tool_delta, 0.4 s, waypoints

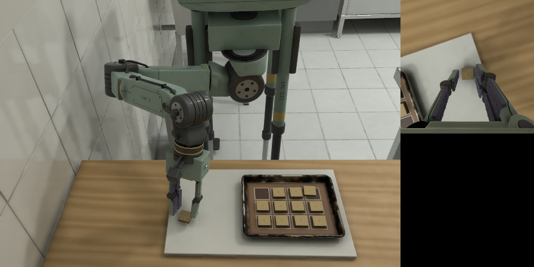R -76 721 526, -12 95 -30, -93 0 38, 36. Camera 772, -4 68 73, 100 6 0

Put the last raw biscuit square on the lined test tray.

R495501514501500496504
